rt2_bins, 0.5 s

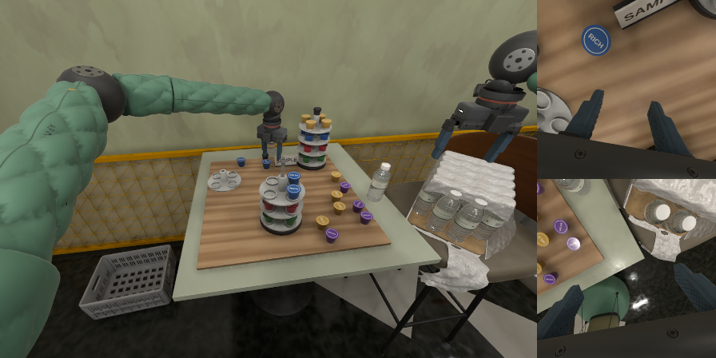R 670 -399 301, 0 0 -100, 0 -100 0, 110. L 916 104 123, 0 0 -100, -37 -93 0, 54. Base. Camera 150 9 566, 80 11 -59, 14 -99 0

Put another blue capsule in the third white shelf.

0 128 128 128 128 128 128 0 177 150 98 128 128 136 129 128 128 128
